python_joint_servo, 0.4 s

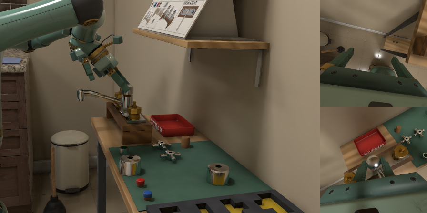R joints 125 12 -110 109 -146 104 84, 548 -47 143, 64 -20 -74, -30 -96 1, 40. L joints 72 68 -48 129 112 -117 -87, 473 309 120, 34 0 -94, 0 -100 0, 110. Torso joints 230. Base. Camera 298 -1183 385, 30 92 -25, 95 -30 4
right.servo_j([2.179, 0.204, -1.921, 1.907, -2.542, 1.820, 1.461])
right.gripper.move(0.040)
left.servo_j([1.257, 1.191, -0.837, 2.255, 1.960, -2.046, -1.524])
left.gripper.move(0.110)
torso.move(0.230)
base.move(0.000, 0.000, 0.000)

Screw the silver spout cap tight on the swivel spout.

right.servo_j([2.144, -0.144, -2.016, 1.278, -2.354, 2.285, 1.644])
right.gripper.move(0.030)
left.servo_j([1.257, 1.189, -0.837, 2.254, 1.959, -2.046, -1.524])
